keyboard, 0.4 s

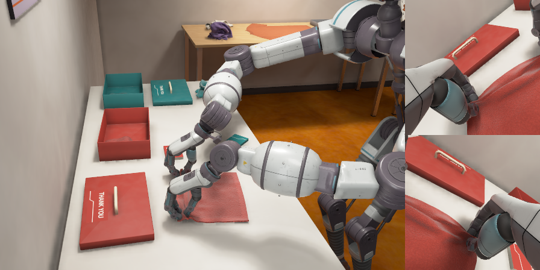R -63 768 1146, -3 100 1, -100 -3 -5, 4, tips 22 49 151, 29 72 153, 6 74 153. L -45 767 928, -4 100 0, 100 4 5, 3, tips 22 -48 152, 29 -71 154, 6 -72 153. Base. Camera 789, 1 47 88, 100 -2 0

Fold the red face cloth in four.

R> d1 r3 x4 index 0 -1 0 middle 0 -1 0 L> d2 r3 w1 x3 thumb 0 -1 0 index 0 1 0 middle 0 3 -1
